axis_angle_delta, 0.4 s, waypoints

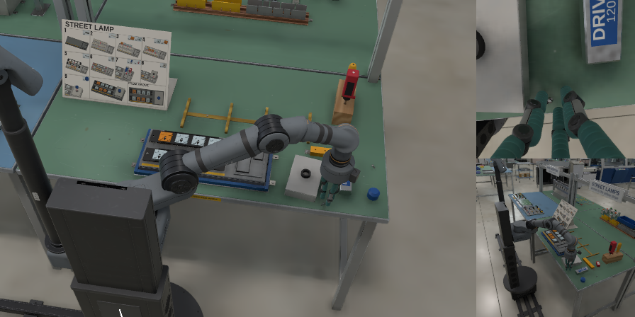R 308 -593 30, 0 1 -100, 58 -82 -1, 21. Base. Camera -784 -386 1453, 65 6 -76, 13 -99 3

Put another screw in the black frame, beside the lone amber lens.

position: 0.0 0.0 -1.9; rotation: -0.93 -0.36 -0.10 0.1
base: 0.0 0.0 0.0
